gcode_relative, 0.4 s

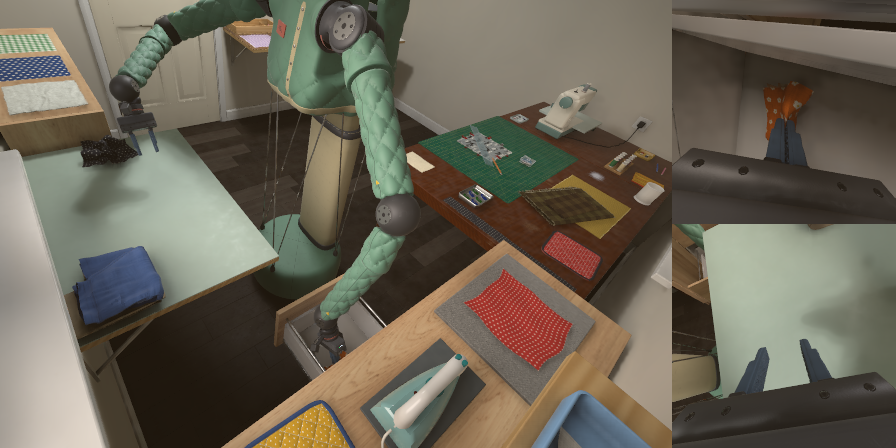R 633 -116 924, 0 60 -80, 99 -9 -7, 44. L 341 734 432, -1 50 -87, 1 -87 -50, 2. Base. Camera 837 1038 1663, -53 -50 -69, -78 61 16

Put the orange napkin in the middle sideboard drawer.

T2 G91 G1 X-0.1 Y-15.8 Z-14.2 A0.0 B0.0 C0.0 S0.0
